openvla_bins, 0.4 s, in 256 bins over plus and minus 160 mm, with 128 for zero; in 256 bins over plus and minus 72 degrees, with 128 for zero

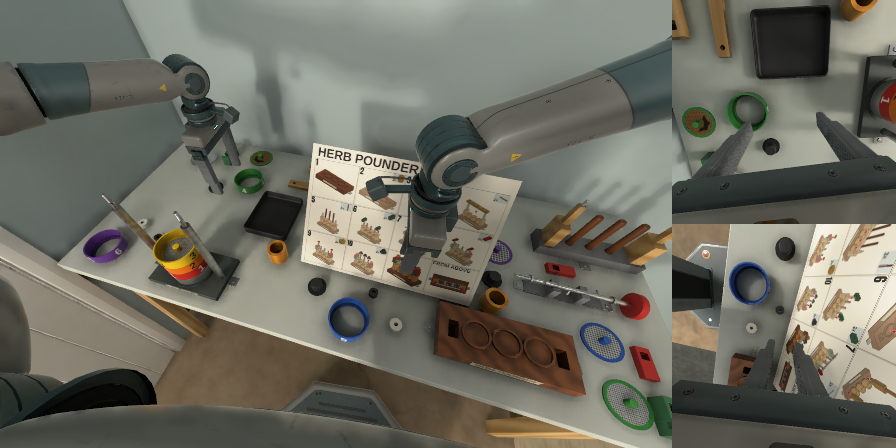R 141 70 539, 0 61 79, 18 -78 60, 31. L -301 -135 746, 0 61 79, -18 78 -60, 106. Base. Head 8 52. Camera 622, 0 -61 -79

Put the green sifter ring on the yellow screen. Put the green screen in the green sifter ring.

128 128 128 128 128 128 62 128 128 128 128 128 128 211 115 133 114 128 128
